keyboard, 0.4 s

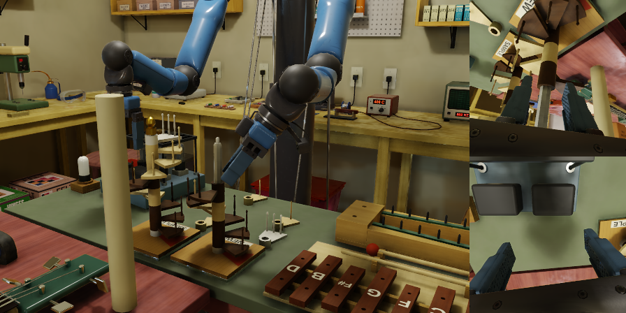R -296 276 1150, 0 100 0, 87 0 -49, 94. L -9 272 860, -59 81 2, -4 0 -100, 42. Camera 461, 0 26 96, 100 0 0

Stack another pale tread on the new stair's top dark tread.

L> d15 r25 w15 q16
